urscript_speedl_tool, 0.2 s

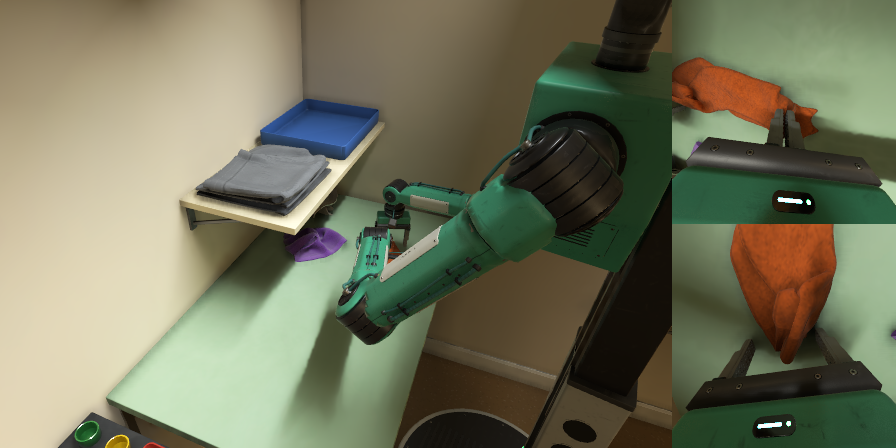R 212 932 1255, 0 100 0, -100 0 0, 90. L 138 892 987, 10 97 23, -36 25 -90, 4. Base. Camera 953, 1 56 83, 100 -2 0

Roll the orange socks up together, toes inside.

speedl(in_tool([0.006, 0.000, 0.025, 0.00, 0.00, 0.00]), a=5) # right
rq_move(46) # right
speedl(in_tool([0.000, 0.000, 0.000, 0.00, 0.00, 0.00]), a=5) # left
rq_move(242) # left
set_base([0.000, 0.000, 0.00])
